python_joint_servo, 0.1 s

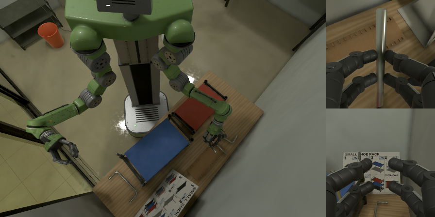R joints 53 0 38 78 135 -121 67, 511 -357 397, 70 71 0, 71 -70 0, 20, tips 18 -18 147, 18 18 147, -18 18 147, -18 -18 147. L joints 44 -29 66 69 68 -103 91, 486 386 169, 61 -22 -77, 5 -95 31, 6, tips 19 11 145, 18 -11 145, -18 -11 145, -18 11 145. Torso joints 711. Base. Camera 639 39 1303, -34 7 -94, 12 99 3
right.servo_j([0.927, -0.003, 0.664, 1.357, 2.352, -2.106, 1.168])
right.gripper.move(0.020)
right.move_thumb(0.018, -0.018, 0.147)
right.move_index(0.018, 0.018, 0.147)
right.move_middle(-0.018, 0.018, 0.147)
right.move_ring(-0.018, -0.018, 0.147)
left.servo_j([0.765, -0.510, 1.148, 1.196, 1.178, -1.801, 1.589])
left.gripper.move(0.006)
left.move_thumb(0.019, 0.011, 0.145)
left.move_index(0.018, -0.011, 0.145)
left.move_middle(-0.018, -0.011, 0.145)
left.move_ring(-0.018, 0.011, 0.145)
torso.move(0.711)
base.move(0.000, 0.000, 0.000)

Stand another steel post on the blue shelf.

right.move_thumb(0.018, -0.018, 0.146)
right.move_index(0.018, 0.019, 0.146)
right.move_middle(-0.018, 0.019, 0.146)
left.servo_j([0.831, -0.562, 1.147, 1.242, 1.356, -1.827, 1.441])
left.gripper.move(0.000)
left.move_thumb(0.019, -0.004, 0.138)
left.move_index(0.018, 0.011, 0.134)
left.move_middle(-0.018, 0.011, 0.134)
left.move_ring(-0.018, -0.011, 0.134)
